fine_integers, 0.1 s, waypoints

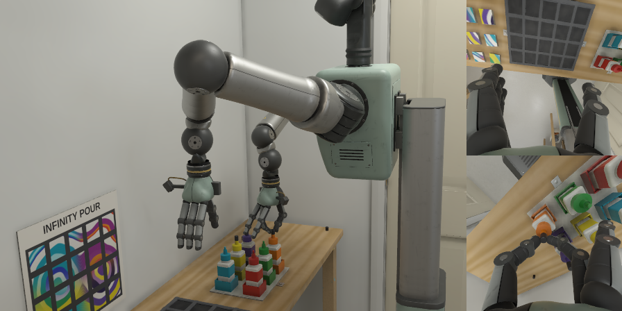R 364 -195 975, -1 0 -100, 60 80 0, 8, tips 0 -15 144, 23 90 139, 0 11 146, -23 90 139. L 392 274 1125, 0 0 -100, 0 -100 0, 126, tips 0 76 145, 23 -74 147, 0 -74 147, -23 -74 147. Base. Camera -159 1394 1575, 37 -91 -20, -93 -37 -4
36415,-19469,97530,-9887,-29742,-4,783,0,-1465,14441,2303,8991,13944,0,1089,14584,-2303,8952,13920,39215,27447,112524,-31406,-11,33,12610,0,7573,14486,2303,-7407,14654,0,-7407,14654,-2303,-7407,14653,0,0,0

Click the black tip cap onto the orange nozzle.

36398,-19503,97370,-10063,-29692,-13,0,0,-1263,14340,2303,8997,13897,0,790,14489,-2303,8816,13944,39264,27506,112482,-31404,-11,19,12610,0,7575,14485,2303,-7408,14653,0,-7408,14653,-2303,-7408,14653,-21,-11,-5
